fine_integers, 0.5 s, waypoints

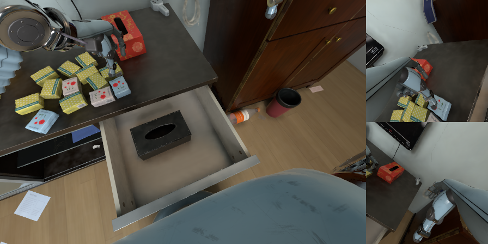R 523 -291 856, 0 0 -100, 100 0 0, 108, tips 16 23 126, 25 155 127, 7 155 127, -11 156 122, -28 156 103. L 632 22 700, -11 4 -99, -86 50 11, 43, tips 16 -43 127, 16 -135 127, 7 -69 82, -9 -63 71, -20 -60 62. Camera 241 -24 1011, 39 -16 -91, -39 -92 0
52255,-29136,85608,22216,22201,-30,10800,1608,2282,12634,2492,15526,12730,655,15508,12731,-1141,15581,12247,-2804,15589,10297,63159,2159,69997,15337,-26532,-1320,4321,1605,-4257,12749,1624,-13529,12712,690,-6926,8218,-901,-6319,7141,-2029,-6050,6229

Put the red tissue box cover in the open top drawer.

52318,-29166,85434,22210,22214,-13,10800,1608,2282,12634,2492,15526,12730,655,15507,12731,-1141,15580,12247,-2804,15589,10297,79082,-2979,68981,22489,-20970,-887,4302,1584,-4254,12741,1617,-13575,12742,767,-6912,8220,-919,-6247,7034,-1974,-6034,6245
